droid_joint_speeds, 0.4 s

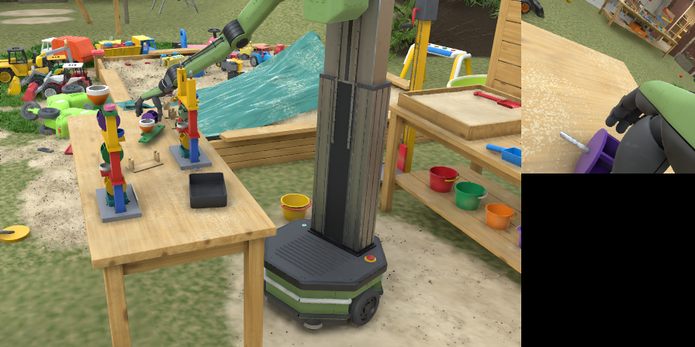R joints 10 39 38 -25 59, 408 -636 42, 6 -12 -99, 52 -84 14, 78, tips 15 0 124, 21 93 126, 4 93 125, -12 94 121. Torso joints 813. Base. Camera 1552 1247 776, -62 -66 -42, -73 68 1

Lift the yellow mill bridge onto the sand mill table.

[-0.22, 0.12, 0.58, -0.50, 0.09, 0.19, 0.000, 0.000, 0.000, 0.000, 0.000, 0.000, 0.000, 0.000, 0.000, 0.000, 0.000, 0.000, 0.000, 0.000, 0.000, 0.000]
